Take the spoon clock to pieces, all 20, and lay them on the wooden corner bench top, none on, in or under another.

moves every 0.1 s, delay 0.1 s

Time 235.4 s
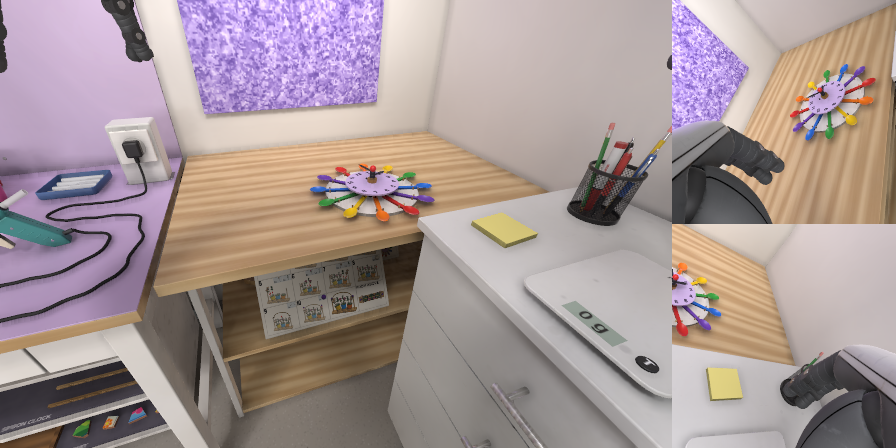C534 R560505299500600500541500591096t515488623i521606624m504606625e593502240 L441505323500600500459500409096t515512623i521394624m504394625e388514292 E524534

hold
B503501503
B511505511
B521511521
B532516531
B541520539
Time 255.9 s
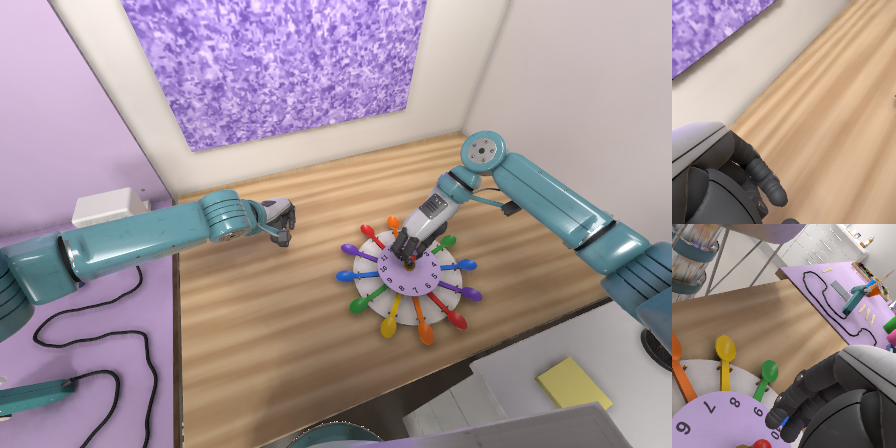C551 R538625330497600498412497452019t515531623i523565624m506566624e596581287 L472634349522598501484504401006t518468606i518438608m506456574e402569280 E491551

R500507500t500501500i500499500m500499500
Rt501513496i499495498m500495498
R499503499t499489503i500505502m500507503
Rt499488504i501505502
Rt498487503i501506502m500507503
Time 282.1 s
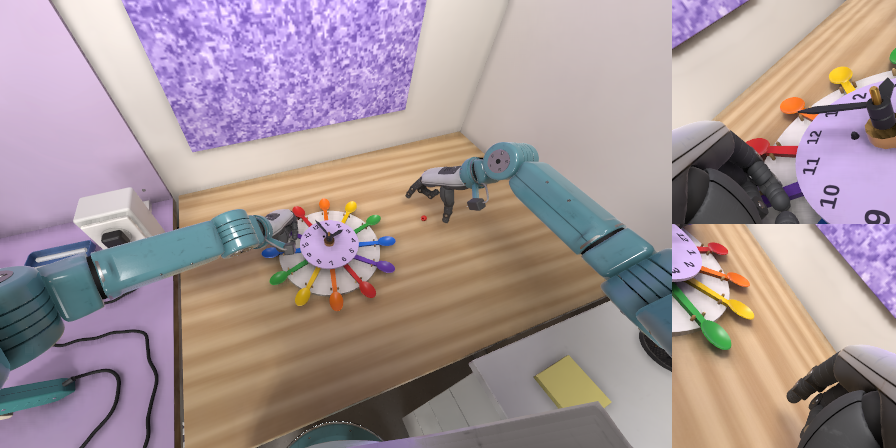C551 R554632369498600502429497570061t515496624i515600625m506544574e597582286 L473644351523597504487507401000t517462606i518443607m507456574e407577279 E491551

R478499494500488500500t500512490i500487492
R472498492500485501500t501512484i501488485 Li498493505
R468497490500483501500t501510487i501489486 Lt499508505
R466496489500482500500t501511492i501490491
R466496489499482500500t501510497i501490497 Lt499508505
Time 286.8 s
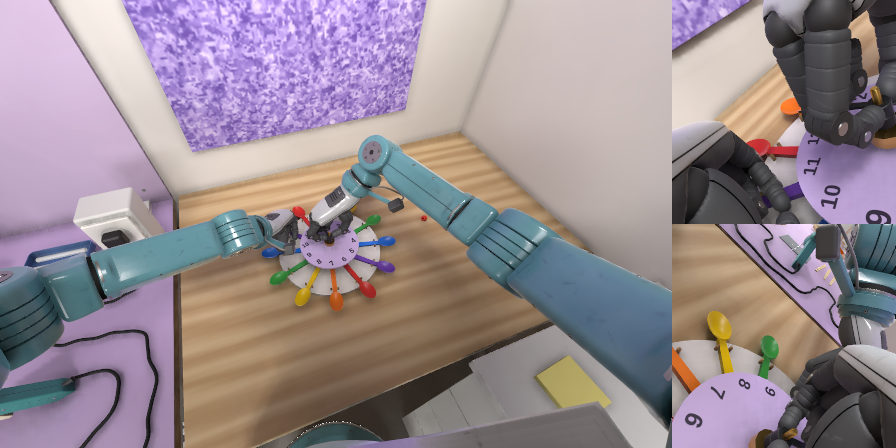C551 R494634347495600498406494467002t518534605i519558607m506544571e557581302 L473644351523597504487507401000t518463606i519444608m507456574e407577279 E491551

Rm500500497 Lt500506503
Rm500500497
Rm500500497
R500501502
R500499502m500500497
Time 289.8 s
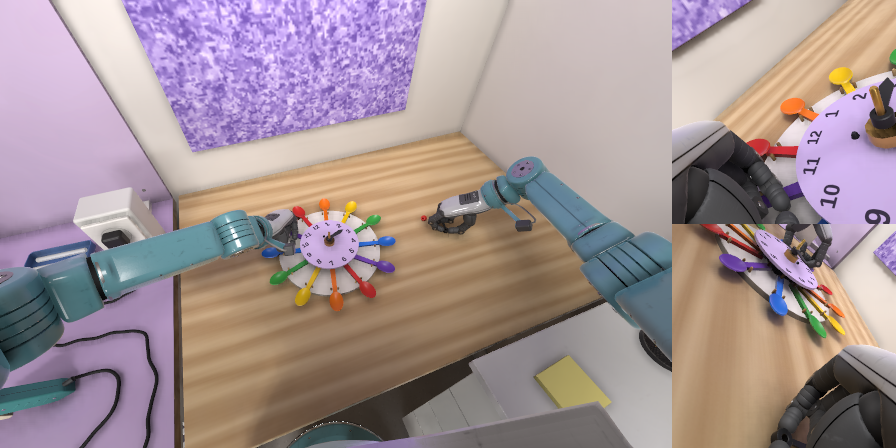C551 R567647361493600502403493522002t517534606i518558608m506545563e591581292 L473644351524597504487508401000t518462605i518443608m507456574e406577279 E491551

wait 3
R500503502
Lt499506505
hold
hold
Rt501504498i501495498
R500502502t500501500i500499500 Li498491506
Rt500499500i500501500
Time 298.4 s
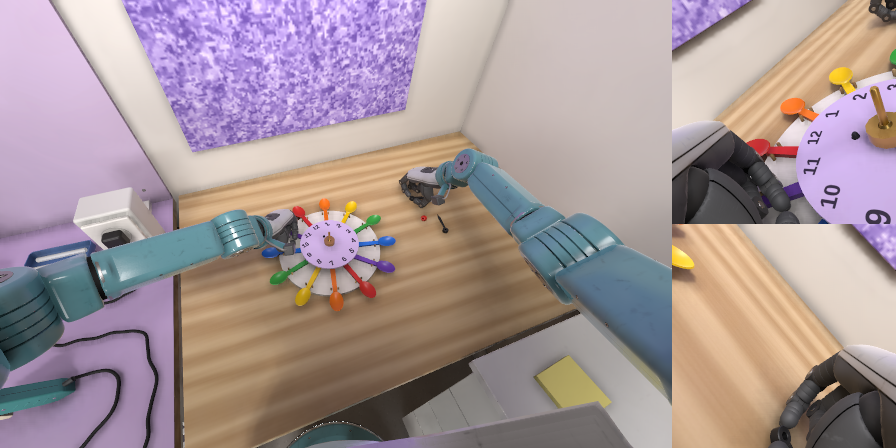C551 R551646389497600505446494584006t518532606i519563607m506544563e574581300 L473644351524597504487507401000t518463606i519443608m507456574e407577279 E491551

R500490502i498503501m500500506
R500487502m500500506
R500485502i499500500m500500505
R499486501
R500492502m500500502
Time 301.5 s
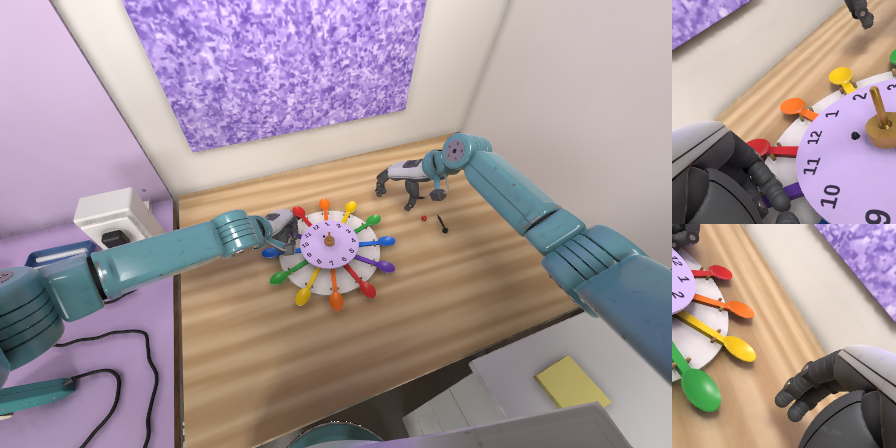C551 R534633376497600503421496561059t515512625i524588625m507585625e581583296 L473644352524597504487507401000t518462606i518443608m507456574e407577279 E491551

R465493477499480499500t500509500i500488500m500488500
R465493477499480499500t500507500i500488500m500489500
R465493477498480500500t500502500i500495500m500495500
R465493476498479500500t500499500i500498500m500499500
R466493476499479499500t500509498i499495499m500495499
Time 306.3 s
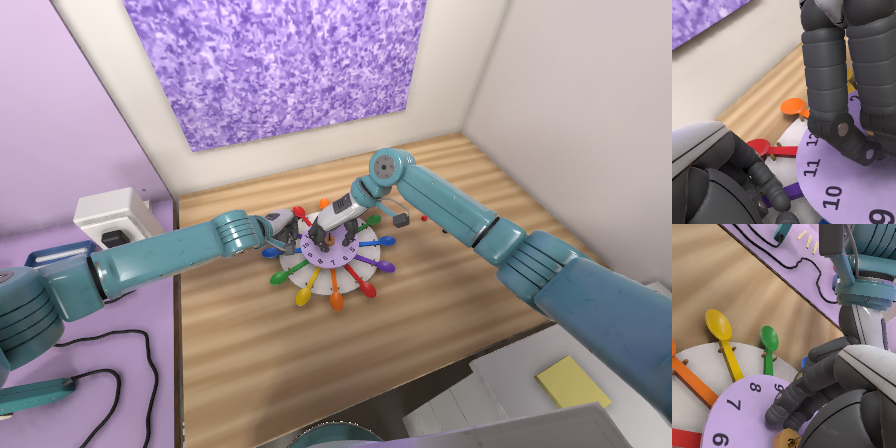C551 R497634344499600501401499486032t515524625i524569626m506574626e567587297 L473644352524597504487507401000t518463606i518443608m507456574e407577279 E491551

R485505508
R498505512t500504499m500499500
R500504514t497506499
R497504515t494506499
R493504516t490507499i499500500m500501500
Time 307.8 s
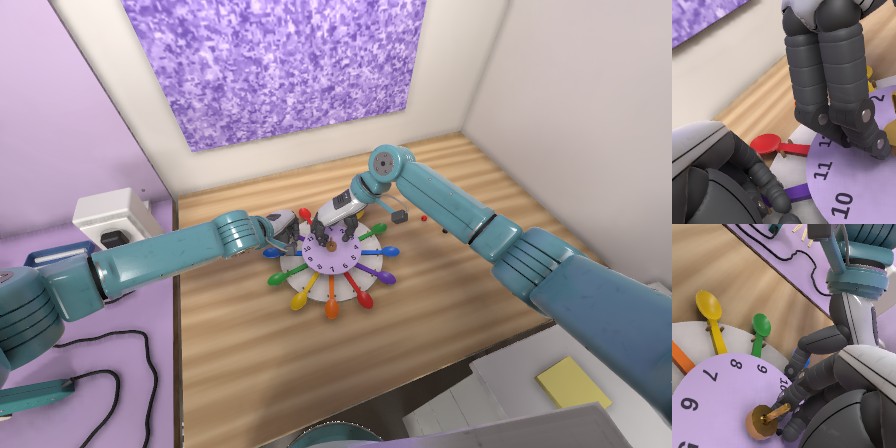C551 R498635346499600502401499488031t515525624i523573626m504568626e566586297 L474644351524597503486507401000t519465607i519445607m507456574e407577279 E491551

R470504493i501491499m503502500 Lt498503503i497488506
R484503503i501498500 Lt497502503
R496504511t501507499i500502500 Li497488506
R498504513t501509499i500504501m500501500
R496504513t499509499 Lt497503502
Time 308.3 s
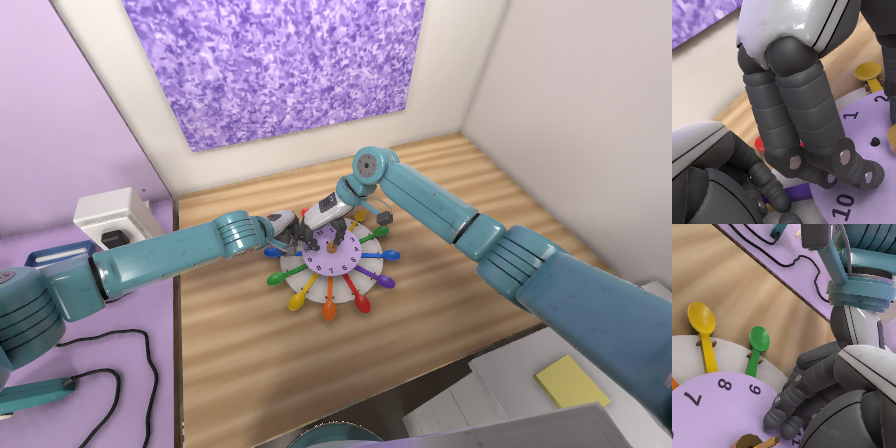C551 R491635345500600500401500486032t516519625i524565625m507568625e560585299 L474644351524597504486507401000t519464607i519444608m507456574e407577279 E491551

R493504513t498507499i500502500 Li497488506
R493504511 Lt496503502
R495504507i499502500
Rt498501500 Lt496502502
Rt498500500i500502500
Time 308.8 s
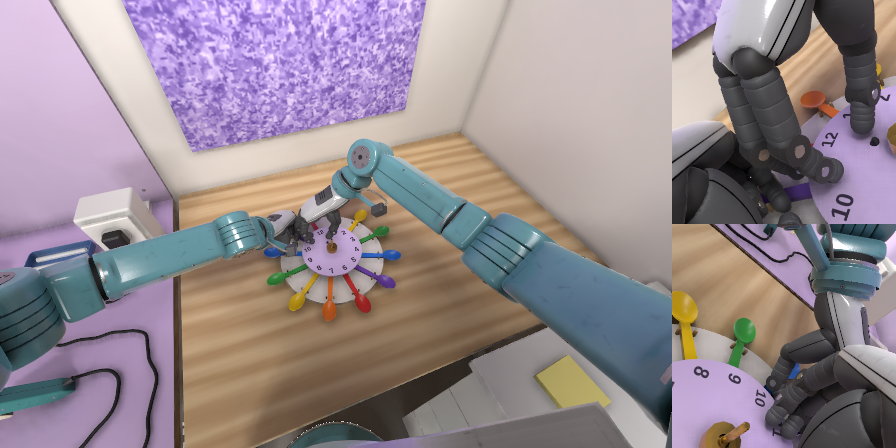C551 R489635350500600500401500485026t516528624i524568625m507569625e555582301 L474644351524597504486507401000t519463607i519444608m507456574e407577279 E491551

Rt498499500 Li497487506
Rt498498500
R500502503t498498500 Lt495502501
R501501503t498497500
R505501503500495500500i500499500
R511502503500491500500t500498500
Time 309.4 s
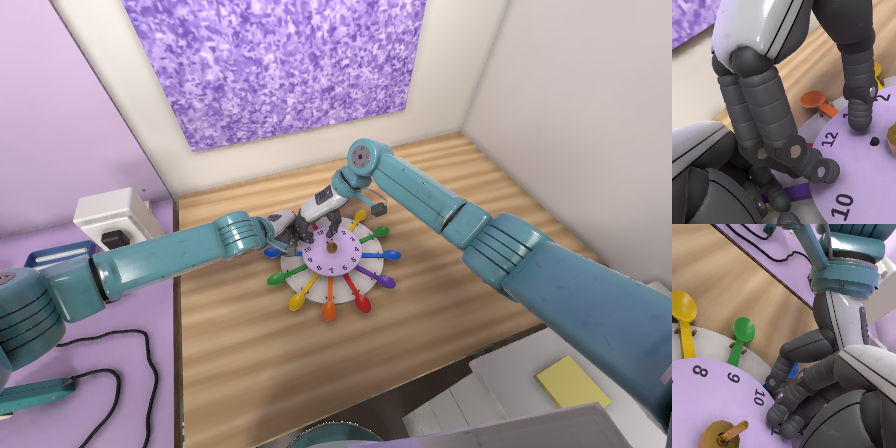C551 R489635350500600500401500485028t514526624i524570625m507569625e555582301 L474644351524597504487507401000t518463606i519444607m507456574e407577279 E491551

R520502500500489500500t501499500
R526502496499489500500 Li497486507
R518502491499493500500e519502498
R506502488 Lt496502502
R504503483
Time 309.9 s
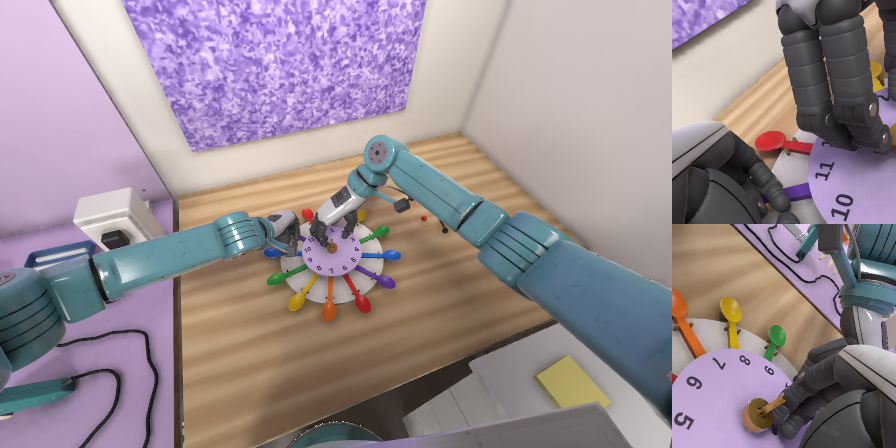C551 R498634347499600501405499470032t515525624i523573626m507569625e560582301 L474644351524597504487507401000t518463606i519444607m507456574e407578279 E491551

R507503483i501493499
R510503487i500492499
R508504489i500494499m500495499
R490504492i500499500m500492498 Li496485507
R473503496i500501501m500490498
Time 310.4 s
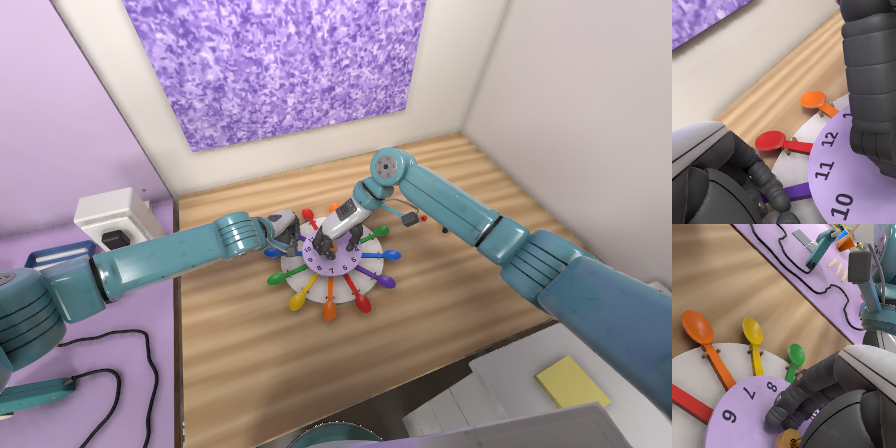C551 R500634339500600500405500469031t515525624i524567625m506574626e568586297 L474644351524597504487508401000t518463606i519444607m507456574e407578279 E491551

R476502503i500502501m500494499 Lt495502501
R491502511t500500501m500499500
R498502514m500502501
R496502515t496503500i500501500
R491502514t495505499m500502500
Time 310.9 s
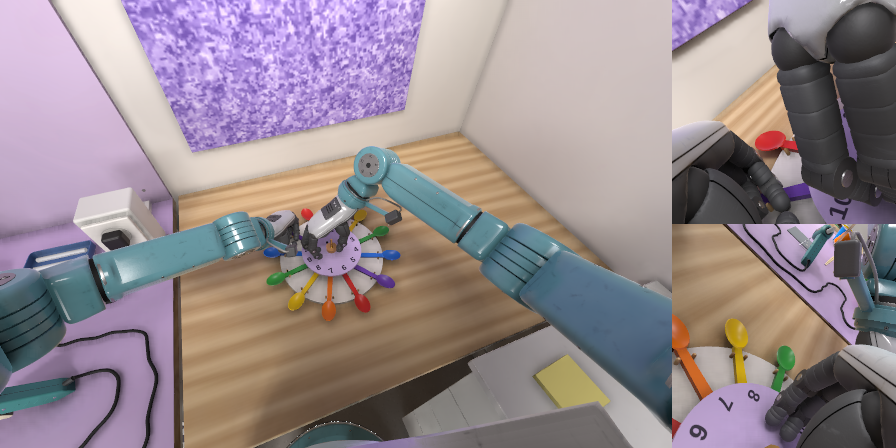C551 R493635341500600500405500469032t519521625i524568626m506567625e561585299 L474644351524597504487508401000t517462606i519444607m507456574e406578279 E491551

R488502512t494506499 Lt496502502
R490502508t494509499
R494502504t496510498 Li497485508
Rt499510498
Rt502508499
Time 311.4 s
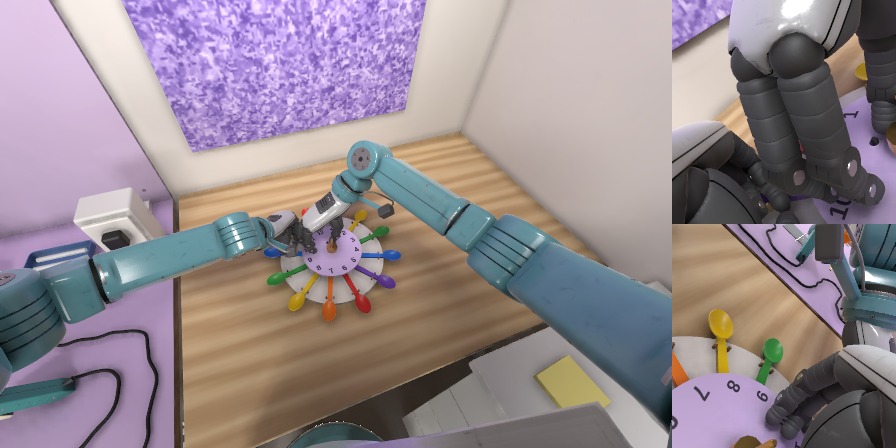C551 R490635344500600500405500469029t511525624i524569626m506569625e556583301 L474644351524597504487508401000t518462606i519444608m507456574e407578279 E491551

Li496485508
R508502507t504502500 Lt496503502
R524503515t504501500 Li496484508
R527502514t505498500
R515502501t502496500
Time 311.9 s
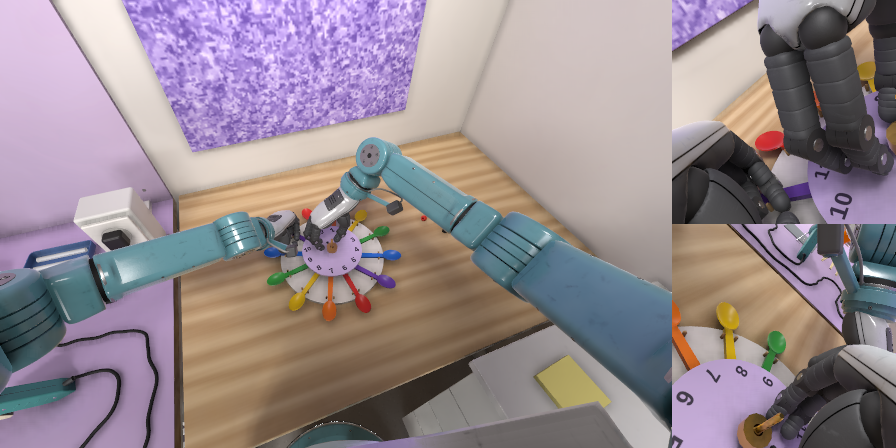C551 R496635347500600500405500469024t514530624i524570626m506569625e558582301 L474644351524597504487508401000t517462606i519444608m507456574e407578279 E491551

R506503490t500496501i500496499
R506503485t499497501i500493499
R508503486i500491498
R511504487t500499500i499491498
R501504490m500494499
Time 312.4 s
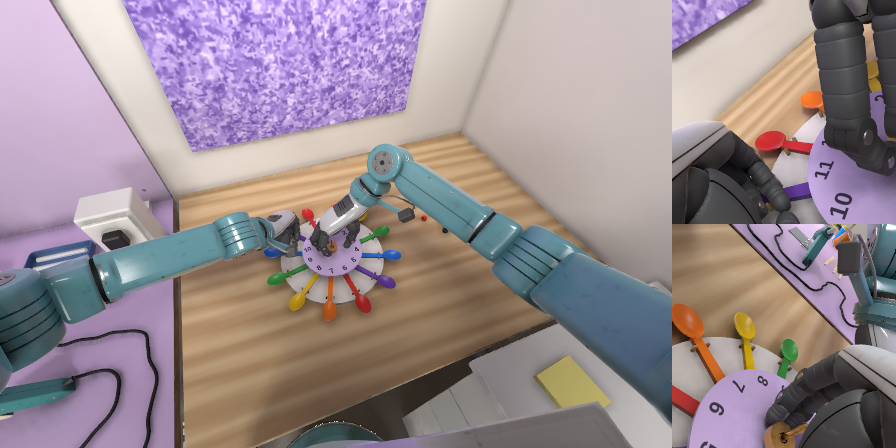C551 R499634341499600501405500470031t515525624i524568625m506575626e566585298 L474644351524597504487508401000t517462606i519444608m507456574e407578279 E491551

R480504493i500501500m500491498
R472503499i500503501m500491498
R484502507m500497499
R496502512m500501501
R497502515t496503500
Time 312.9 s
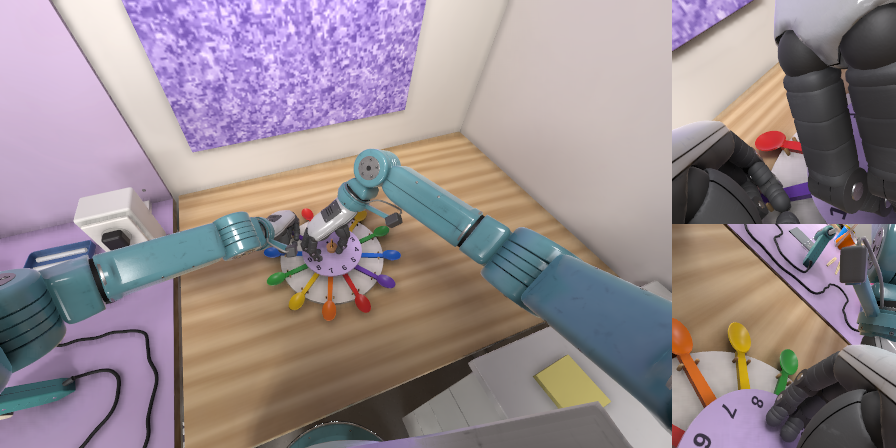C551 R493635339500600500405500469030t519522625i524568625m506566624e562586298 L474644351524597504487508401000t517462606i519444608m507456574e407578279 E491551

R494502515t494503499 Lt497504502
R489502513t493505499m500501500
R498502515t493508499
R516502519t495510499 Li496483509
R524502514t497508499
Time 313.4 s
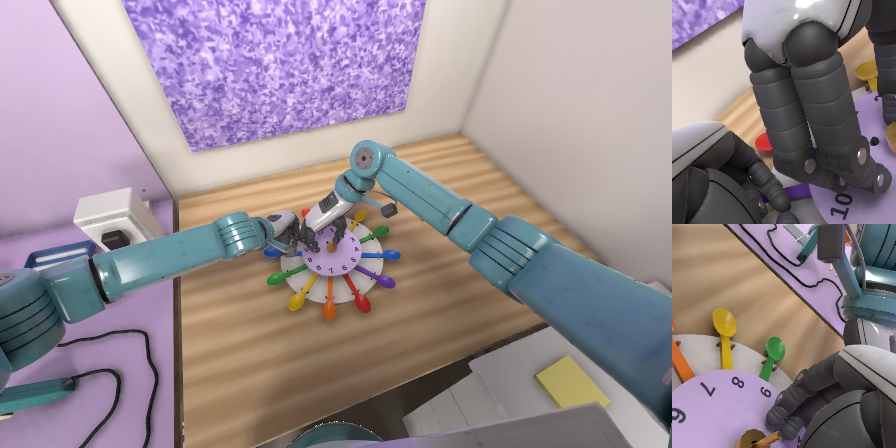C551 R493635345500600500405500469029t513524624i524568625m506569625e557583301 L474644351524597504487508401000t518463606i519444608m507456574e407578279 E491551

R515502501t500503499
R506503490t502498500
R506503485t503496501i501493499
R509503485i501492499 Li496482508
R511503487i500492498
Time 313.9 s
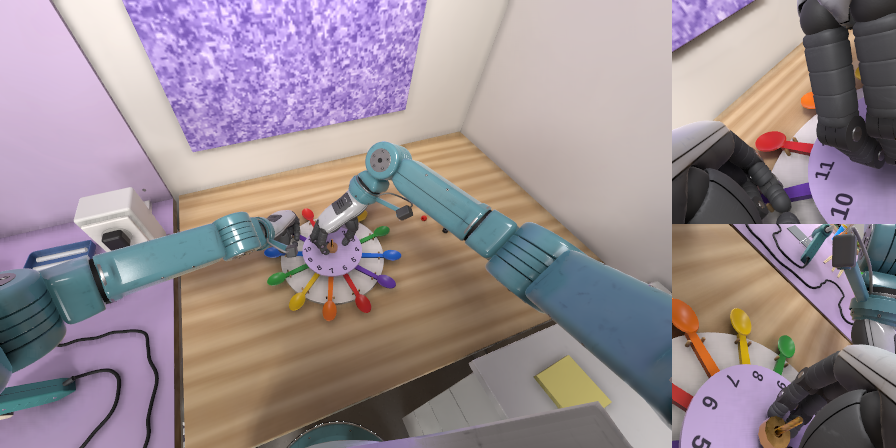C551 R499634342499600501405500470031t514526624i524572626m506573626e564585299 L474644351524597505487508401000t518463606i519444608m507456574e407578279 E491551

R501503490m501494498
R480504493i500501500m501491497
R472503499m500491498
R483502507m500498500
R496502512i500501501m500501501
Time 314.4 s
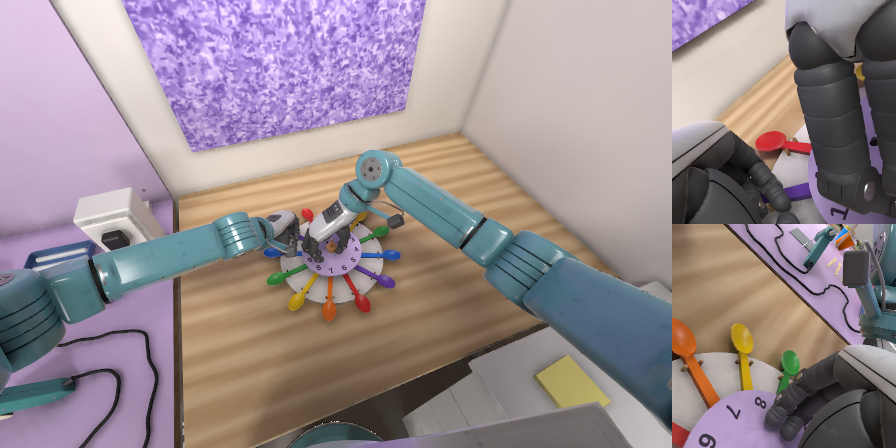C551 R493635338500600500405500469031t517522625i524568625m507567624e563587298 L474644351524597505487508401000t518463606i519444608m507456574e407578279 E491551

R498502514t497504499 Lt498504502i496481508
R493502514t496505498
R489502513t495506498
R498502514t494508498
R516502518t496510499
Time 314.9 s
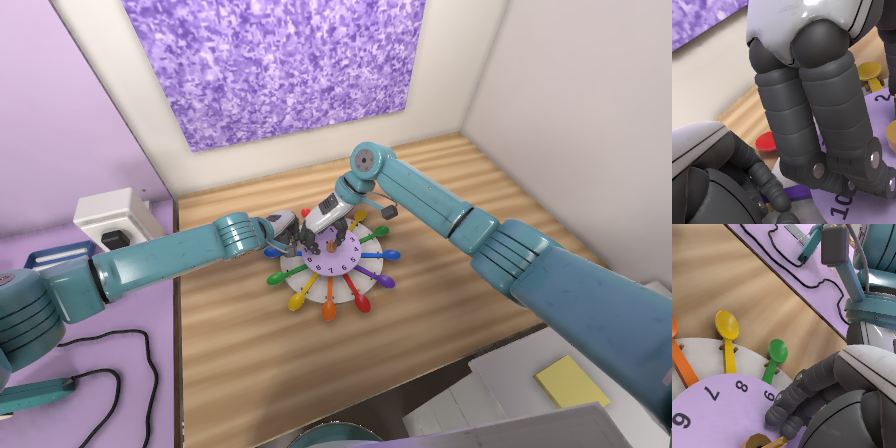C551 R492635344500600500405500469033t515520625i524568626m507568625e558584300 L474644351524597505487508401000t518463606i519444608m507456574e406578279 E491551

R524502514t498508499
R515502501t501500500i499501499e516501499
R506503490t502497501i499496499
R506503485i499493498
R508503485i500492499 Li496480508
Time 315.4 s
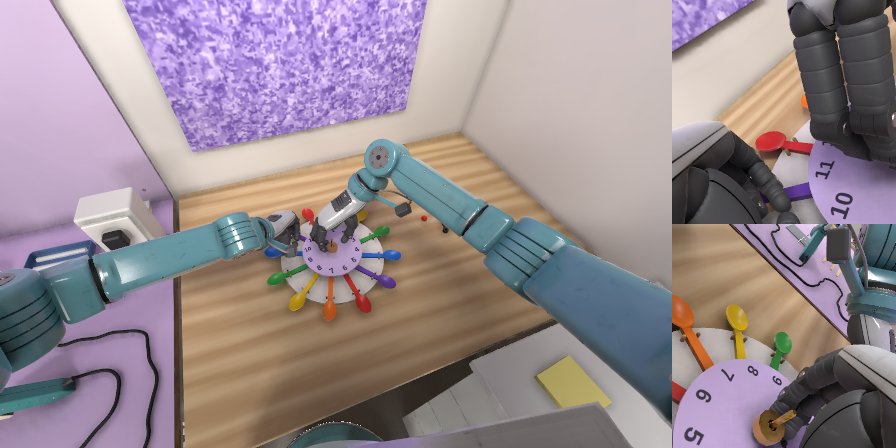C551 R498634344499600500405500470031t514526624i524575626m507569626e563583300 L474644351524597505486508401000t518463606i519444608m507456574e407578279 E491551

R511503487t501499500i500492498m500498499 Lt498503502
R501504490i500495499m500494498
R480504493i500500501m500491498
R472503499i500502501m500492498
R484502507m500498500
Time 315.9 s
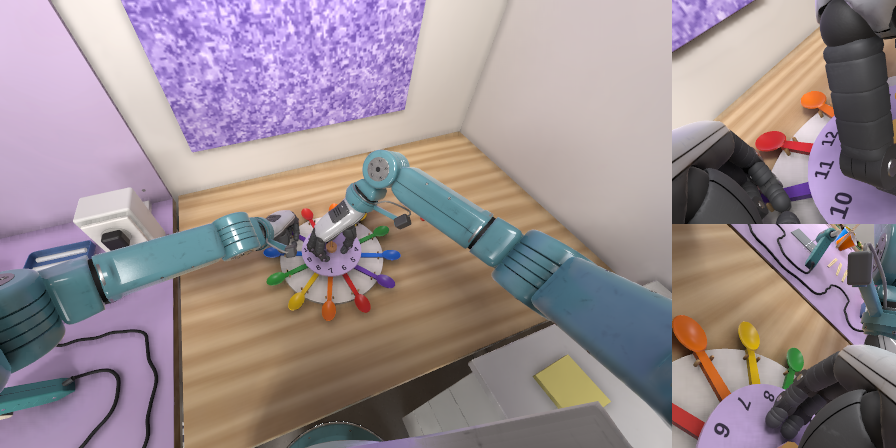C551 R495635338500600500405500469028t515524624i523567625m507568625e566587297 L474644351524597505487508401000t518463606i519444608m507456574e406578279 E491551

R496502513i500501500m500501500 Li495480508
R498502515t497503500
R494502515t494503499
R489502513t493504499
R488502510t492507499
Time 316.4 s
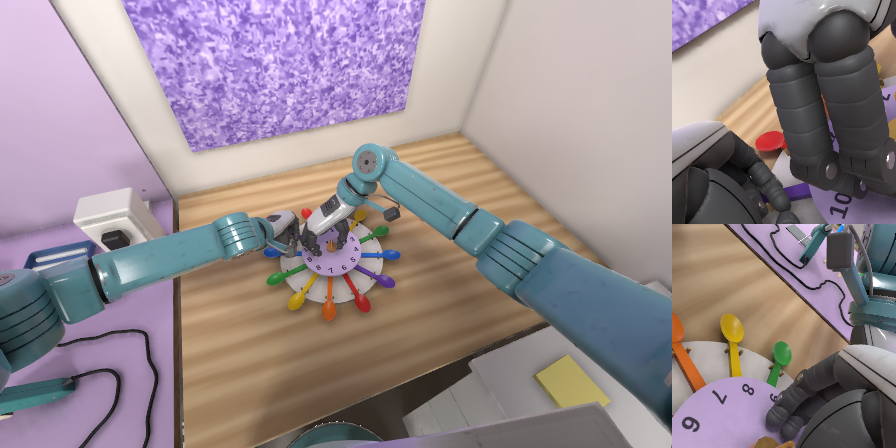C551 R492635343501600500405500470034t519519625i523568625m507568625e560584300 L474644351524597505487508401000t518462606i519444608m507456574e406578279 E491551

Rt494509499 Lt497504502
Rt498510499
Rt501508499
hold
R502502504t503503499 Lt498504502
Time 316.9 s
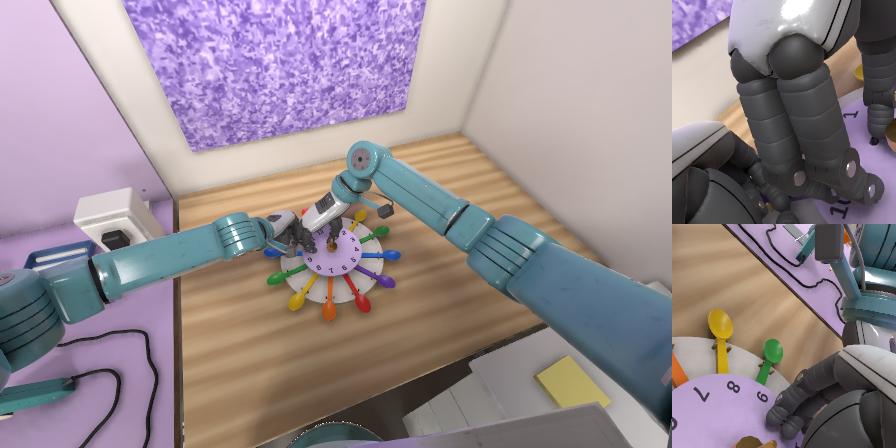C551 R490635344500600500405500469026t510527624i523568625m507568625e556583301 L474644351524597505486508401000t518462606i519444608m507456574e406578279 E491551

R516502511t504503499
R528502516t505501500
R522502508t504498501
R508502495t501496501
R505503487t500496501 Lt498505502
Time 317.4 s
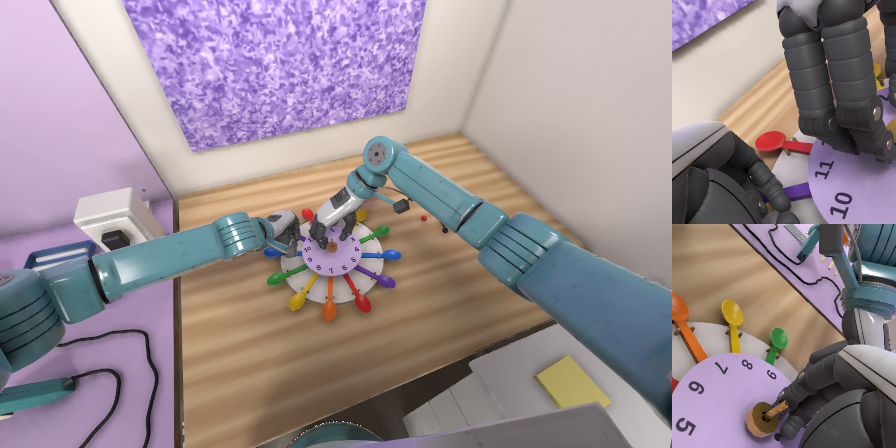C551 R498634346499600500405499470028t515528624i523575626m507568625e560582301 L474644351524597505486508401000t518462606i519444608m507456574e407578279 E491551

R507503485i501492499
R510503487i500491498
R509504488
R491504491i500499500m500492499
R473503495i500502501m500491498
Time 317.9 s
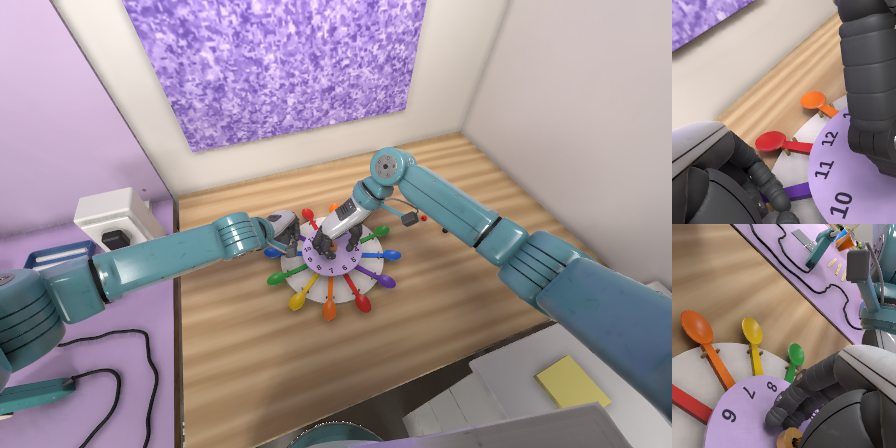C551 R500634339500600501405500470030t515525625i524566624m507574626e568586297 L474644351524597505486508401000t518463606i519444608m507456574e407578279 E491551

R476502503i500503501m500495499
R491502510m500500499
R498502514m500502500
R497502515t495503499m500502501
R492502514t493503499
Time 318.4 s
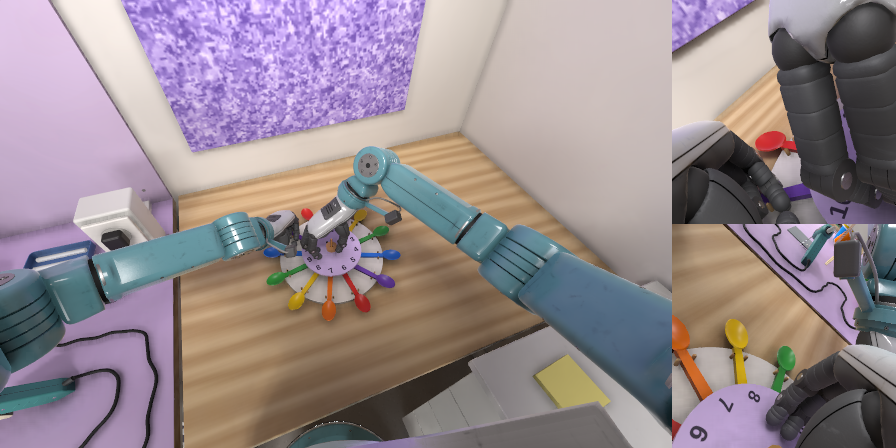C551 R493635341500600500405500470032t520522625i524569625m507568625e561586299 L473644351524597505487508401000t518463606i519444608m507456574e406578279 E491551

R491502514t492506499
R506502517t492508499
R523502518t496509498
R522502508t500504499
R508502494t502500500 Li495479508
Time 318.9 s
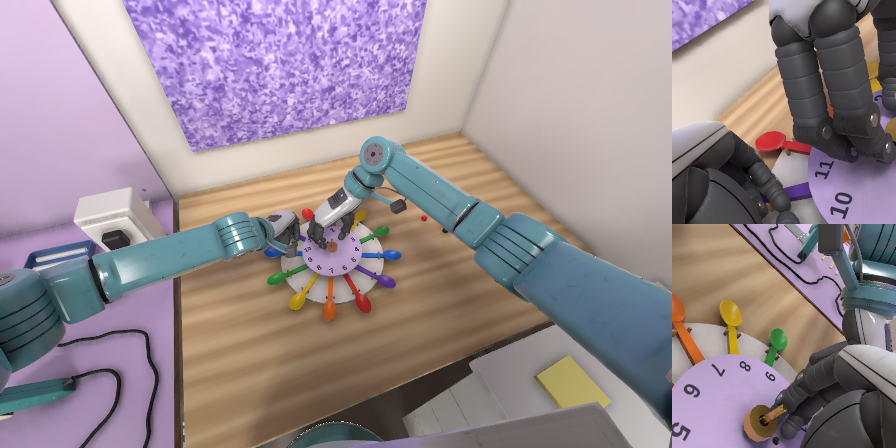C551 R497634347500600500405500470029t512527624i524573626m507569626e559582301 L474644351524597505486508401000t518463606i519444608m507456574e407578279 E491551

R505503487t503497501i500494499
R507503485i500492499
R509503487i500491499
R508504488i500493498e516504494
R491504491i500499499m500492498
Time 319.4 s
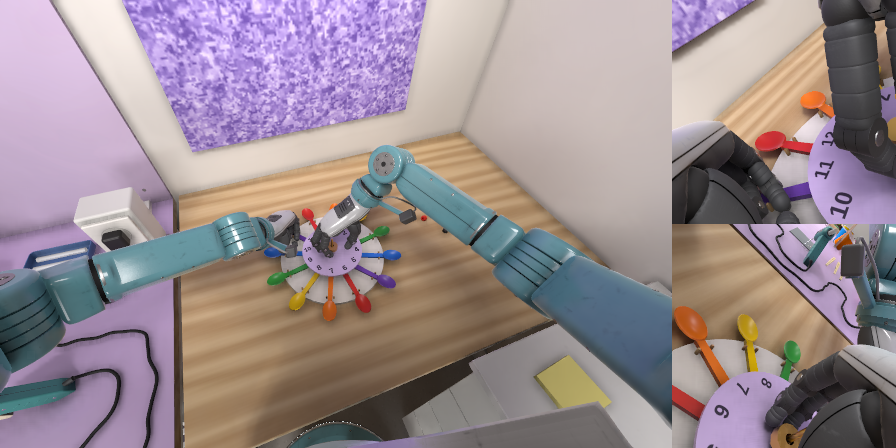C551 R500634340499600501405500469031t515525624i524567625m506576627e566586298 L474644351524597505486508401000t518463606i519444608m507456574e407578279 E491551

R474503495i500502500m500491497
R476502502i500503501m500494498
R491502510m500499500
R498502514m500502501
R496502516t495503499
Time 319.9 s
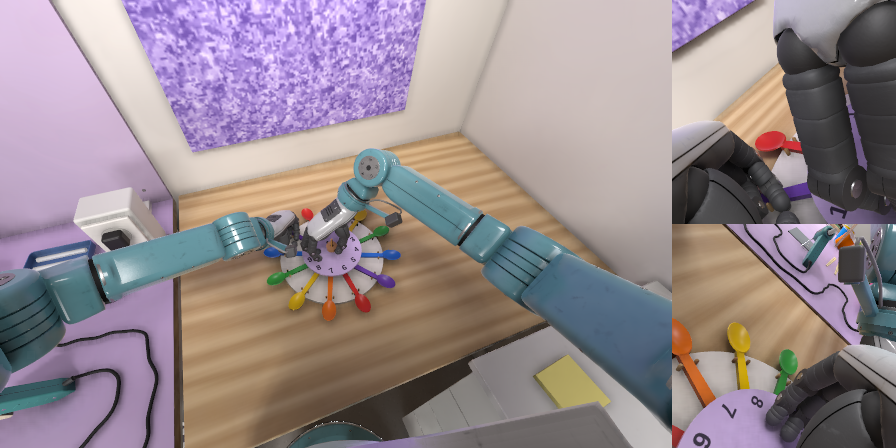C551 R493635339500600500405500469030t520523625i524569625m506567625e562586299 L474644351524597505486508401000t518462606i519444608m507456574e406578279 E491551

R492502515
R491502514t493506499
R506502516t493509499
R523502517t496509499
R522502508t498506499
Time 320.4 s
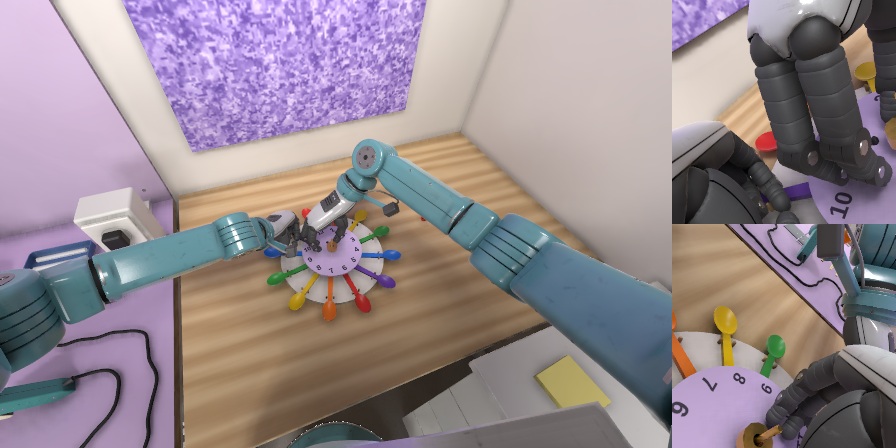C551 R495635346500600500405500469028t513526624i524569625m506568625e558583301 L474644351524597505486508401000t518463606i519444608m507456574e407578279 E491551

R509502495t501501500
R505503487t503498500i500494499
R507503485t503497501i500492499
R509503487i499492499
R508504489t501498500i499494499
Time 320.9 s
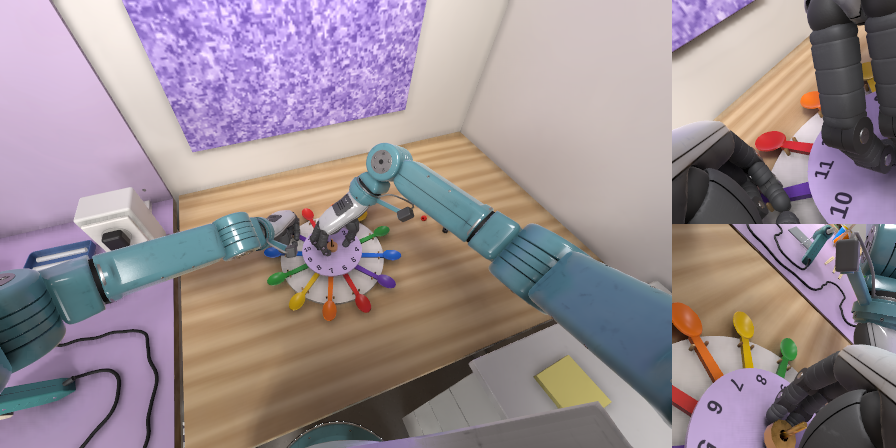C551 R499634341499600501405500469031t514526624i524569625m506574626e565585299 L474644351524597505486508401000t518463606i519444608m507456574e407578279 E491551

R491503492i500499500m500492498
R473503496i500502500m500492498
R476502503i500503500
R491502510i500502500m500501500
R499502514m500502501
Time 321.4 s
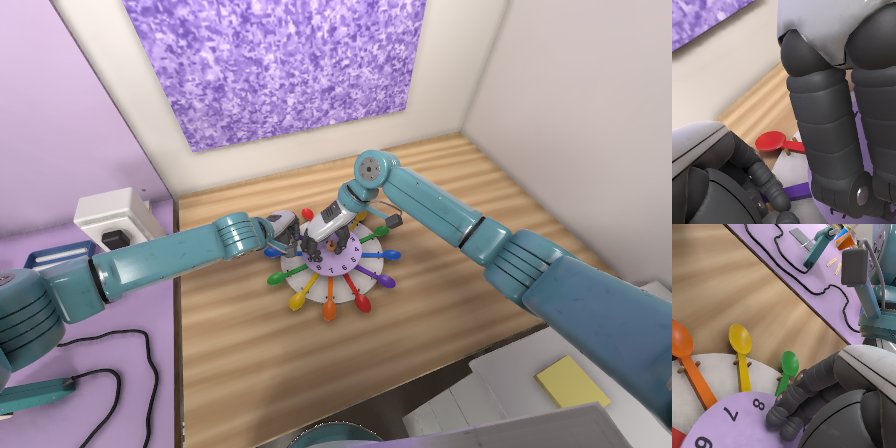C551 R493635338500600500405500469029t518523624i523568625m507567624e563587298 L474644351524597505486508401000t518463606i519444608m507456574e407578279 E491551

R497502515t496502500
R491502514t495504500 Lt498505502
R488502511t495506499
R491502507t496509499
Rt499509499
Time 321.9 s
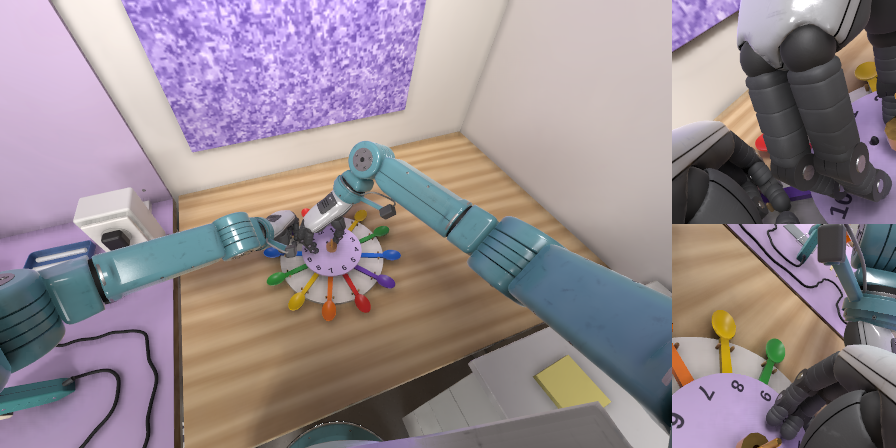C551 R491635344500600500405500469032t512521625i524568625m507569625e557583301 L474644351524597505486508401000t518463606i519444608m507456574e406578279 E491551

R499502502t501506499 Li496478508
Rt503504500
Rt504502500
Rt504501500
Rt505501500 Li495478508
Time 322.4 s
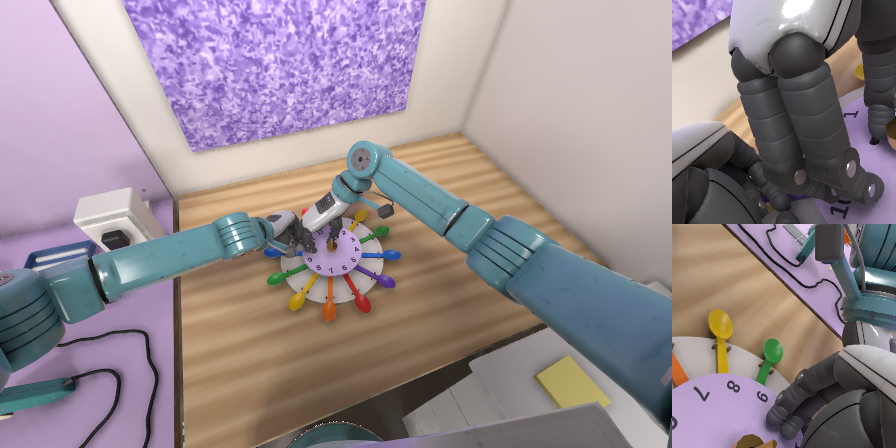C551 R490635344500600500405500469026t511527624i524568625m507569625e556583301 L474644351524597505486508401000t518462606i519444608m507456574e407578279 E491551

Rt506500500
hold
R505502504t506500500 Lt498505502
R520502512t506500500
R528502514t506500500
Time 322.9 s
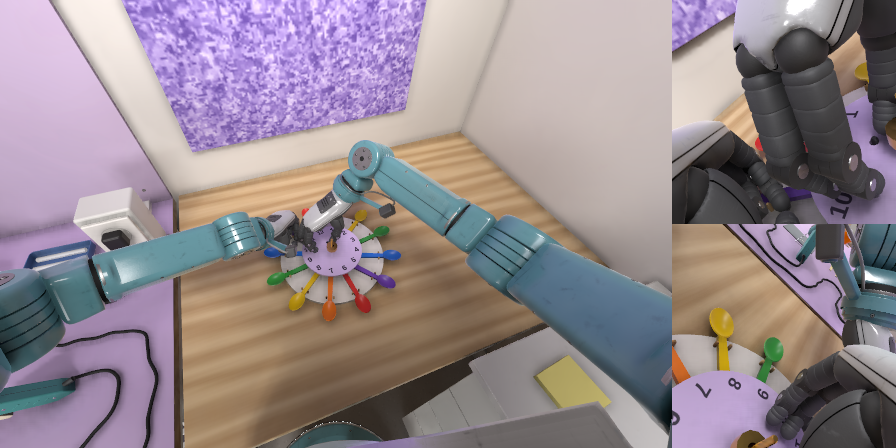C551 R492635345500600500405500469028t514526624i524568625m507569625e557583301 L474644351524597505486508401000t518462605i519444608m507456574e407578279 E491551

R519502504t502499500
R507503492t498499500
R506503486t497499500i500494499
R508503485i501492499
R510503486i500492499
